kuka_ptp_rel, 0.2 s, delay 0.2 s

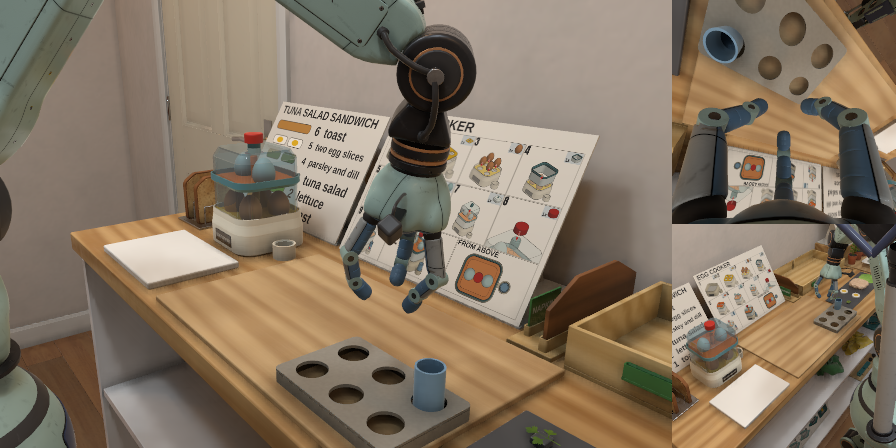R joints 38 22 97 16 64 -141, 387 -255 126, 0 21 -98, -8 97 21, 44, tips 0 -30 147, 26 15 147, -26 15 146. Torso joints 280. Base. Camera -43 -716 395, 58 76 -30, 80 -60 0

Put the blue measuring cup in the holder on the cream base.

PTP_REL {A1 2.71, A2 3.15, A3 -3.43, A4 -0.26, A5 1.43, A6 -2.45}
GRIP(44.1)
